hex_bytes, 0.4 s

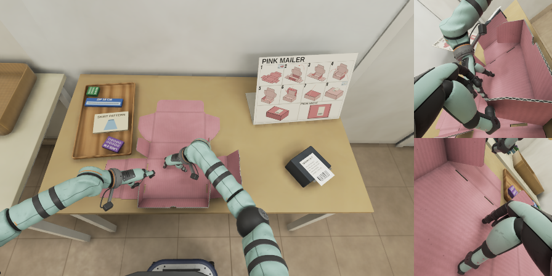R -103 884 358, -3 100 1, -99 -3 16, 53, tips 12 -8 104, 12 79 107, 5 38 53. L -194 813 278, 21 97 12, -85 24 -46, 25, tips 13 -13 90, 13 -66 91, 5 -37 63. Base. Camera 897, 3 87 49, 100 -4 0

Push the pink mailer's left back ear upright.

80280480180080080084D80080080080080080080080080056E8965FA80B7BD700B03800800800800800800800800800800800800
